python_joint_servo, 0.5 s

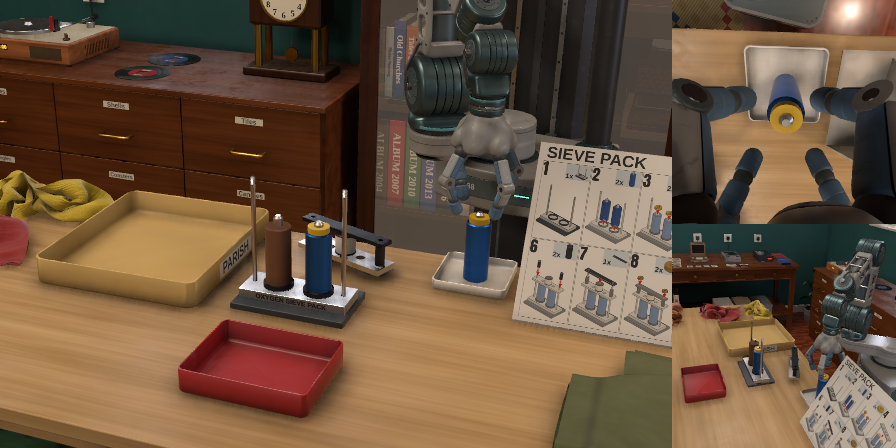R joints 27 -71 -11 139 0 52 -13, 374 87 153, 0 0 -100, 54 84 0, 73, tips 0 -47 157, 45 0 157, 0 45 158, -45 0 157. Torso joints 588. Base. Camera 1859 668 777, -79 -46 -39, -51 86 1
arm.servo_j([0.468, -1.245, -0.195, 2.435, 0.005, 0.901, -0.231])
arm.gripper.move(0.073)
arm.move_thumb(0.000, -0.047, 0.157)
arm.move_index(0.045, 0.000, 0.157)
arm.move_middle(0.000, 0.045, 0.158)
arm.move_ring(-0.045, 0.000, 0.157)
torso.move(0.588)
base.move(0.000, 0.000, 0.000)

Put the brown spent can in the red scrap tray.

arm.servo_j([0.665, -1.082, -0.164, 2.217, 0.001, 1.086, -0.581])
arm.gripper.move(0.089)
arm.move_thumb(0.000, -0.054, 0.157)
arm.move_index(0.054, 0.000, 0.157)
arm.move_middle(0.000, 0.055, 0.157)
arm.move_ring(-0.055, 0.000, 0.157)
